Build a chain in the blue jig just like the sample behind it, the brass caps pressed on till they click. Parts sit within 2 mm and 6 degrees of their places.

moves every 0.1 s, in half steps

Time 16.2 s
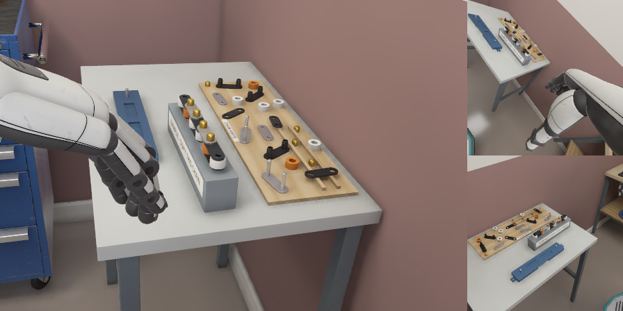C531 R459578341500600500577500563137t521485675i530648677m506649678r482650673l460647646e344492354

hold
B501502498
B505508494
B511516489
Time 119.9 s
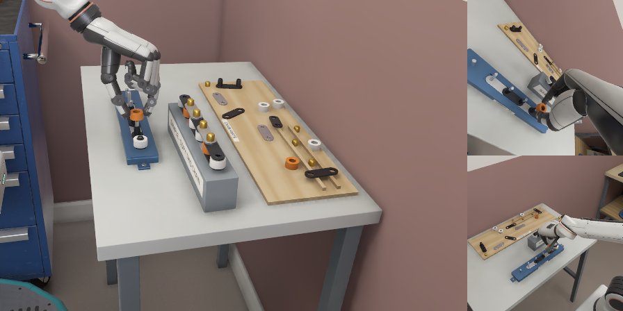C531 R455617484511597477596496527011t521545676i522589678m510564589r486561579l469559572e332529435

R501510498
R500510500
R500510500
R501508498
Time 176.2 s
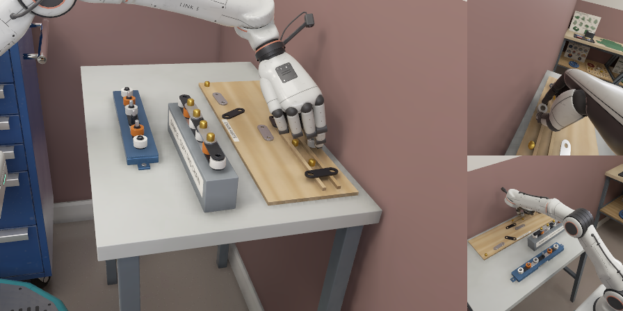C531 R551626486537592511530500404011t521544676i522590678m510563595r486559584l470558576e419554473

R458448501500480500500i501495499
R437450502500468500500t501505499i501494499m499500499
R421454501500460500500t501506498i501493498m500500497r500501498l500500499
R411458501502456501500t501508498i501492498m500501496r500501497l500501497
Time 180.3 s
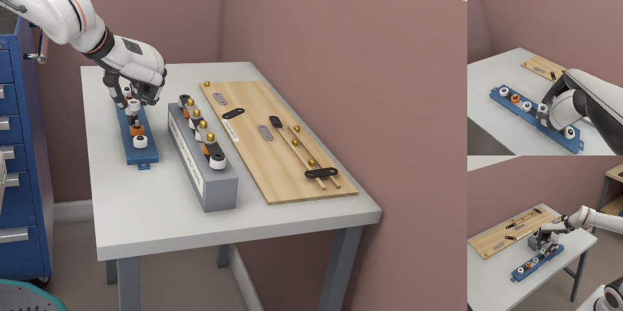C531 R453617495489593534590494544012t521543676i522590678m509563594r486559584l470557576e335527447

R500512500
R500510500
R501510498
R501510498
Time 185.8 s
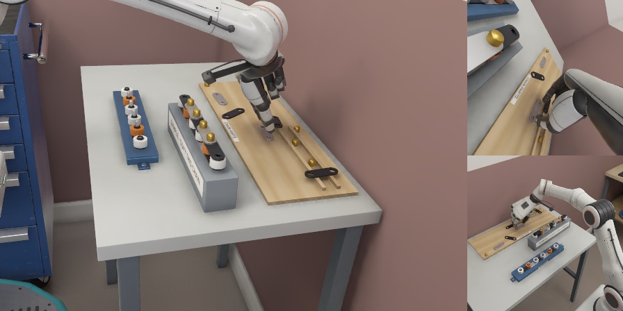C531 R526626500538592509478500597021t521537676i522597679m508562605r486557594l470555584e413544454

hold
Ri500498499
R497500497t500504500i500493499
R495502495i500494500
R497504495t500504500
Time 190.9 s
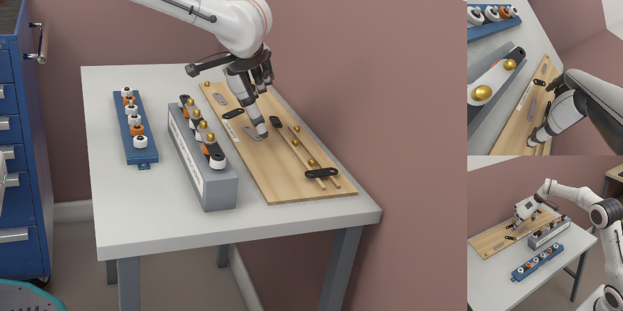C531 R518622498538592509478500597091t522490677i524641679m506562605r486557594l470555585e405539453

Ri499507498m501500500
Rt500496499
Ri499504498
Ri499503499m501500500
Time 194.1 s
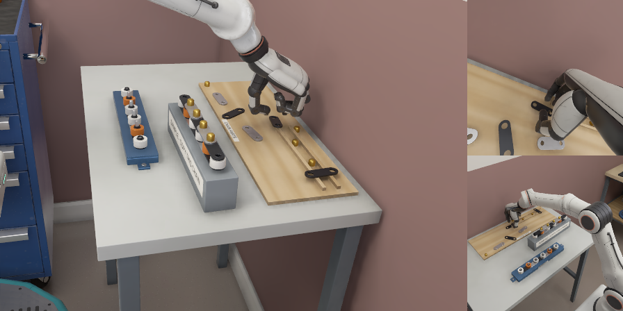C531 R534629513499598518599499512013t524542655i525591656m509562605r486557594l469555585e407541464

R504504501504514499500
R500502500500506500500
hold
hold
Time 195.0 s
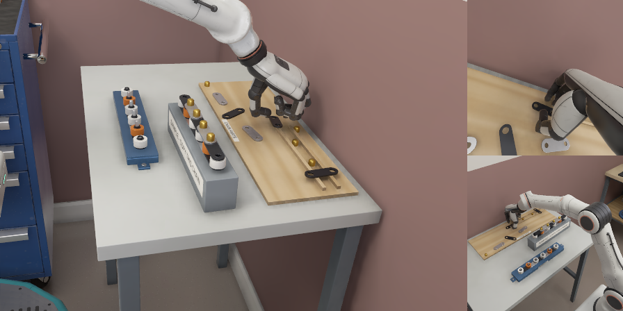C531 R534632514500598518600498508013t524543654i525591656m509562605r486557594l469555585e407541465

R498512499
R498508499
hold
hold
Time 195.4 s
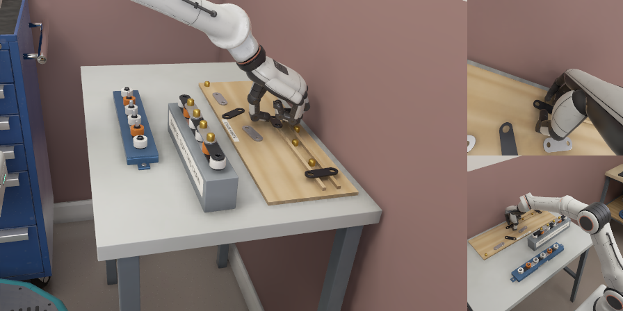C531 R534634514501598518600498508013t524543654i525591656m509562605r486557594l469555585e407542465

hold
Rt500505500i500495500
hold
Ri500495500
Rt500502500i500495500
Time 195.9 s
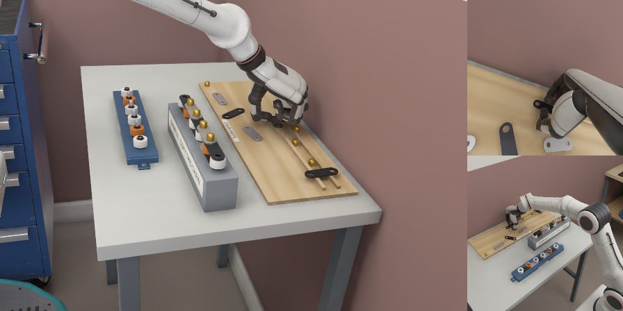C531 R534634514501598518600498508006t524547655i525587657m509562605r486557594l469555585e407542465

Rt500499499i500498499
Rt501503498i501495497m500500497r500500497l501500497
Rt501507497i501493496m500500495r500500496l501501496
Rt501508496i501493496r500500496
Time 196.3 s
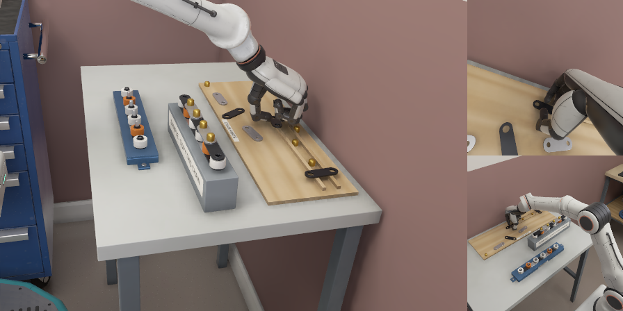C531 R534634514501598518600498508007t524546655i525585656m509562602r486557591l470556582e407542465

Rt501510496i502491496m500500495r500500496l501501496
Rm500500496r500500496
Rm500500496r500501496l501501497
Rm500500496r500501496l500501497
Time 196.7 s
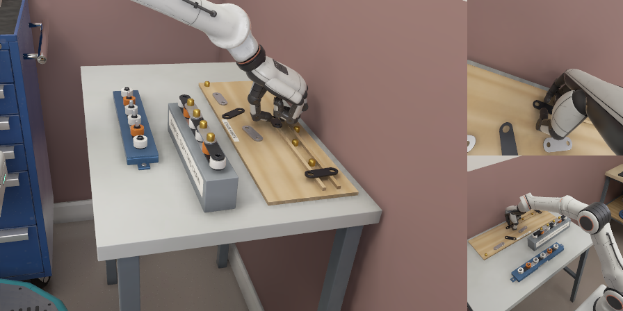C531 R534634514501598518600498508007t525546655i526585656m509562596r486557586l470557578e407542465

hold
R496494499m500500496r500501496l500501497
R494490498
R477482500m500501497r500501497l500501497
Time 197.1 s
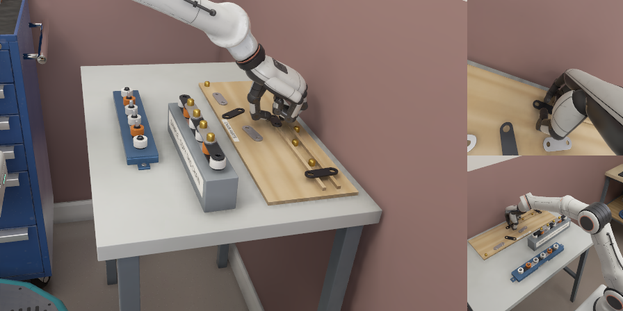C531 R534633514501598518600498508007t525546655i526585656m509562591r486558582l469559574e407541465

R453476504502498501500m500502498r499502498
R423468510504494501500
R397468514506492502500
R382468514506492502500
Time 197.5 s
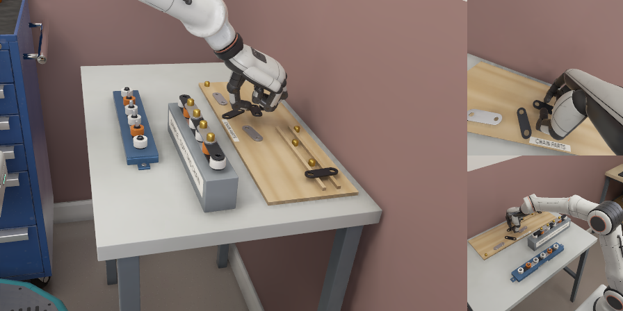C531 R518628516500598521599497512008t525546655i526585656m509564589r485560580l469559572e394533462

R376470514505492503500
R376472516505492505500
R376474516505492505500
R372478515505490505500
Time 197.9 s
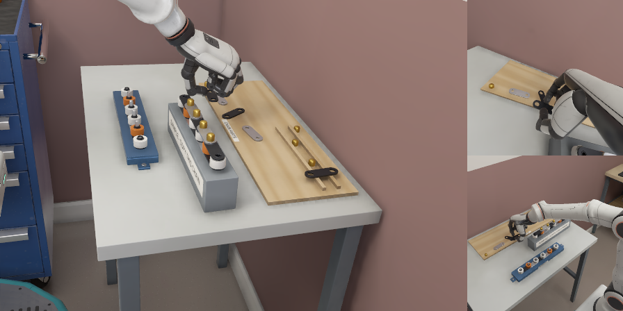C531 R495623520499597524599497516008t525546655i526585656m509564589r485560580l469559572e372526455

R374484516505490505500
R369492517504490507500
R369498517504490507500
R378502515505490505500
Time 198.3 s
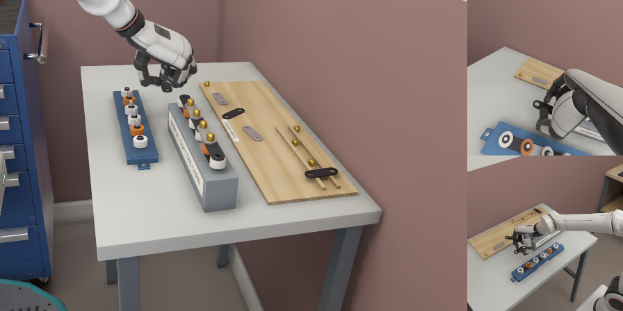C531 R464620524496596528597498523008t525546655i526585656m509564589r485560580l469559572e351524446

R391506514505492505500
R414506512502494507500
R448504509502494507500
R472502505
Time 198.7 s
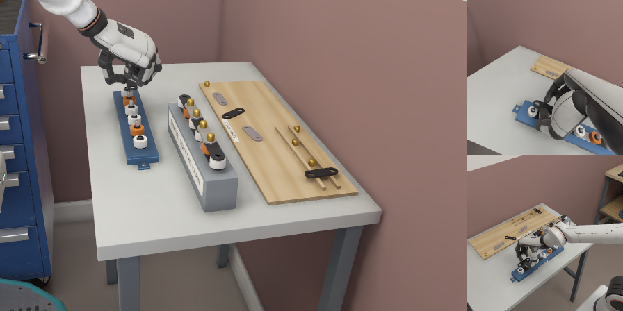C531 R445621526493595530596498527008t525546655i526585656m509564589r485560580l469559572e340526437

hold
hold
hold
hold
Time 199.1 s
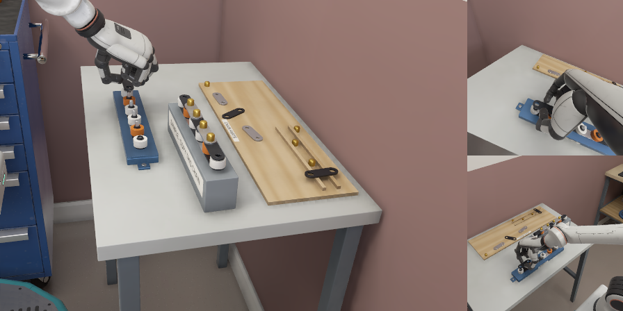C531 R444621527491595530596500528008t525546655i526585656m509564589r485560580l469559572e340526437

hold
R502500499
hold
hold
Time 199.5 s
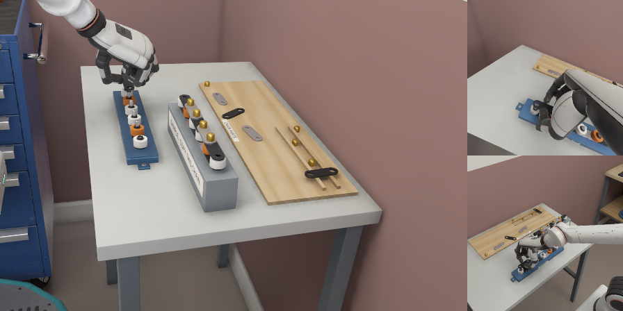C531 R444622527491595530596500528008t525546655i526585656m509564589r485560580l469559572e340526437

hold
R499500498502500499500
R499502498505498497500
R499504498505498497500
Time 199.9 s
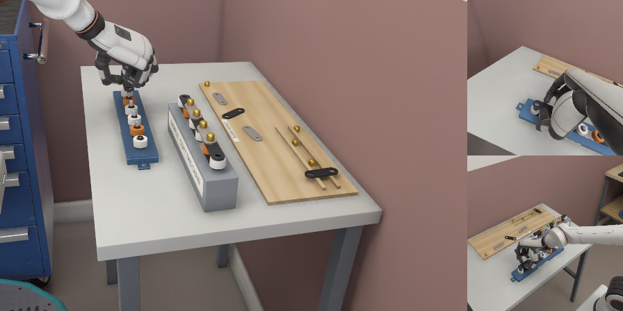C531 R444622527492594532596498529008t525546655i526585656m509564589r485560580l469559572e340526437

R501506498
R501508498
R501508498
R501508498
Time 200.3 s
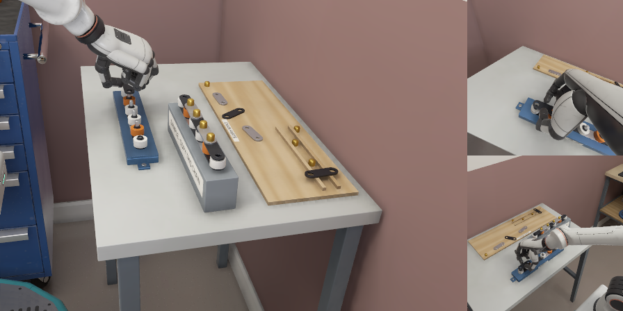C531 R444624527492594533596498529008t525546655i526585656m509564589r485560580l469559572e340526438

R501508498
R501510498
R500508500
R500508500
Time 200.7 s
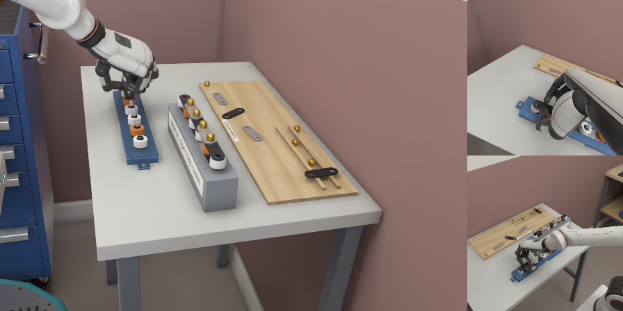C531 R444626527492594533596498529008t525546655i526585656m509564589r485560580l469559572e341526438

R499508498t502510496i501492497r500501499
R499506498
R497504497
hold
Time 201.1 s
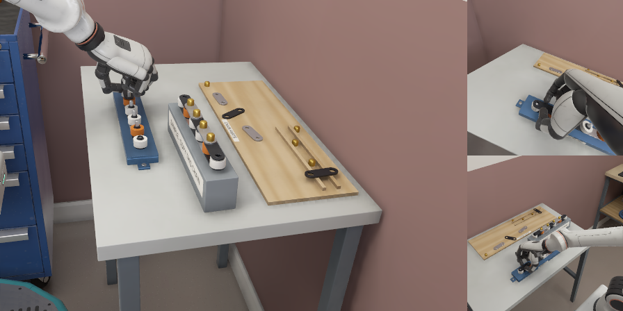C531 R444627527492594533596498529007t526547655i525586657m509564589r486561579l469559572e341526438

R504502501
R508502502
R504502499
R499500498
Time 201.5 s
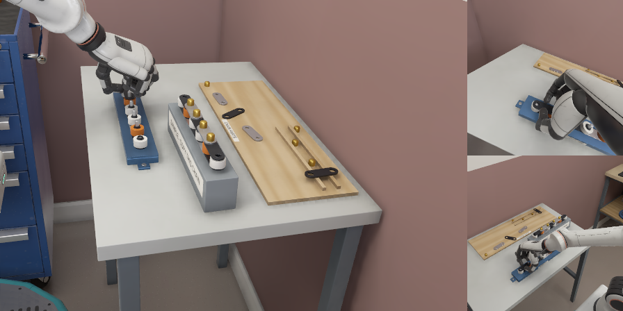C531 R444628527492594533596498529008t525546655i526585657m509564589r486561579l469559572e342526439

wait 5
R501502498t500505498i500495498
Rt500501500i500499500
Rt500499500i500501500
Rt500498500i500502500
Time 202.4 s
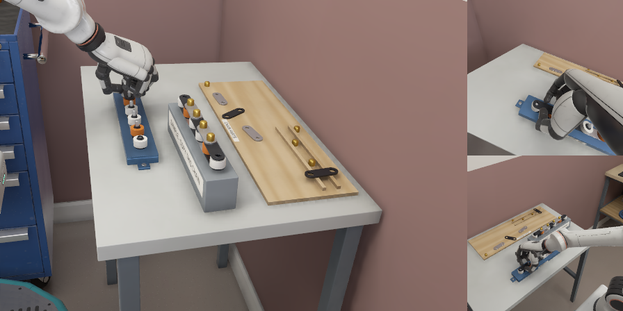C531 R444628527492594532596498529008t525546655i525586657m509564589r486561579l469559572e342526439

Rt500497500i500503500
R500498500t500496500i500505500m500499502r500499502l500499502
Rt499498500m500499508r500496504
Ri499502499m500497511r500498508l501497507
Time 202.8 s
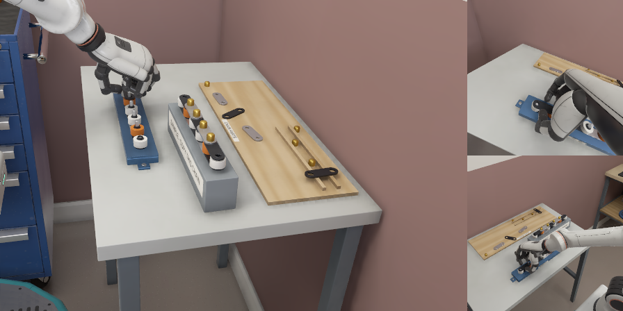C531 R444628527492594533596498529014t525542655i525591657m509563595r486558583l468558574e342526439

Rm500499510r500499506l501499505
Rt500501500m500500507r500500504l502497505
R501496498r500500503l501498504
R502490499m499500503r500500503l501499504
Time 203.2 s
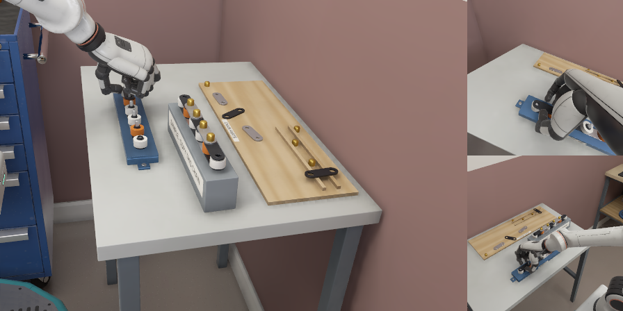C531 R444627527492594533596498529013t525543655i524591656m509562604r486557589l470554581e342526439

R511482499500506500500r500500503
R530472498500514500500m500500501r500500503l500501502
R551468497500522500500r500500503l500501502
R570474494500530500500
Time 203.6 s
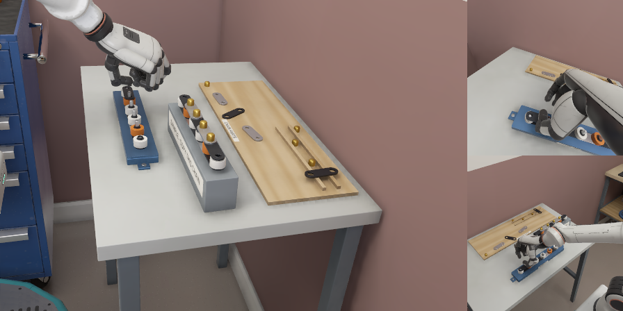C531 R452622526496594534599498517012t525543655i524591656m509562605r486557593l470556584e343526440

R580480495498536501500
R595480494498542499500
R605482495498548499500
R614492493496552499500
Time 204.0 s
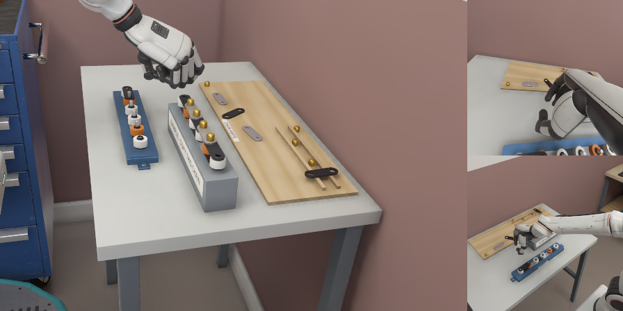C531 R473618526505594533599501485012t525543655i524591656m509562605r486557594l470556585e355524448

R618502494496554499500
R619520495497556497500
R613538495497552497500
R599548495499546498500
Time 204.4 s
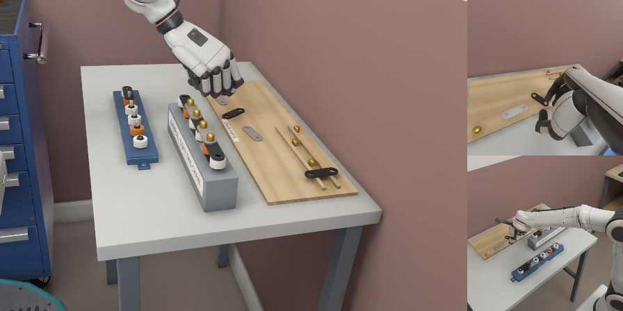C531 R499624524515595528586501448012t525543655i524591656m509562605r486558594l470556585e376527463

R580550497499538498500
R555540496499526498500
R528524497499514498500
R511512497499508496500
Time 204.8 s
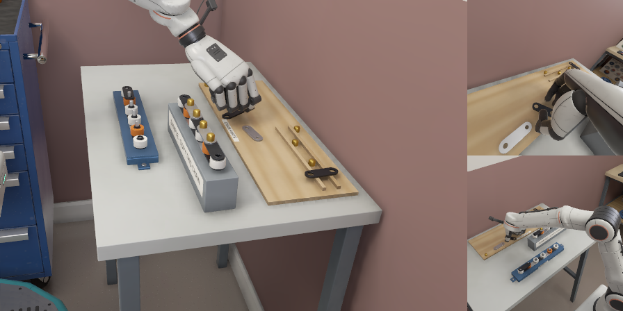C531 R510631524520595524576501435012t525543655i524591656m509562605r486558594l470556585e389533472

hold
hold
hold
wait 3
R497498497
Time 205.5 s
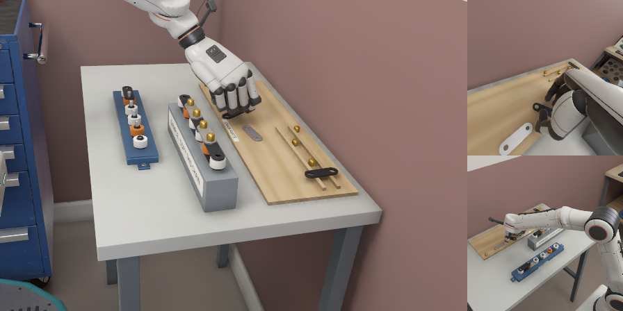C531 R510632524521595524575500434012t525543655i524591656m509562605r486558594l470556585e390534472

hold
hold
hold
R499502498
R499506496500498500500
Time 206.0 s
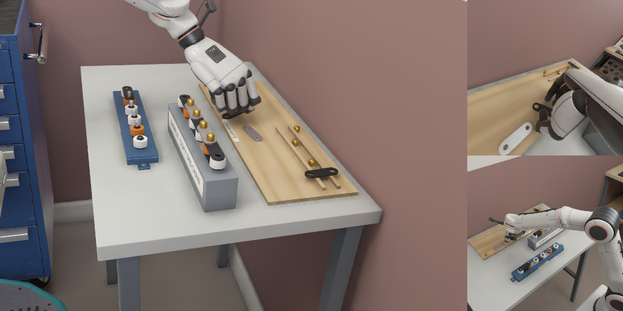C531 R510632524521595524575500434012t525543655i524591656m509562605r486558594l470556585e389534472

R499512496
R499514498
R499510498
R499506498
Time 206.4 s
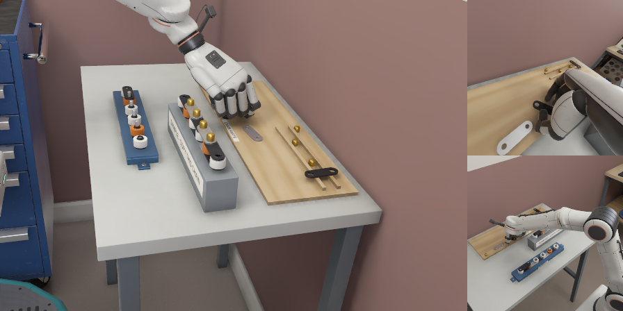C531 R510635523521595524576500435012t525543655i524591656m509562605r486558594l470556585e390534472

hold
hold
hold
hold
Rt500502500i501497500
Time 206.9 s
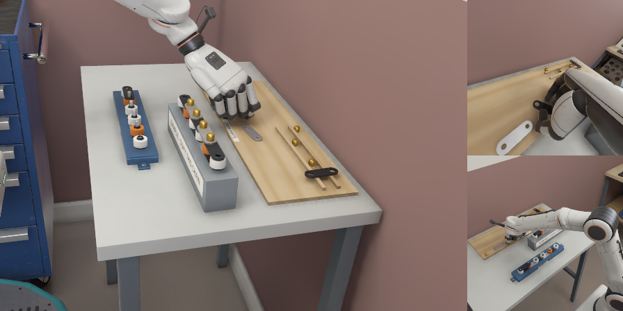C531 R510635523521595524576500435012t525543655i525591656m509562605r486558594l470556585e390534473

Rt500505500i501495500
R499500498
Ri500495500
Rt500502500i500495500
Rt500499499i500498499
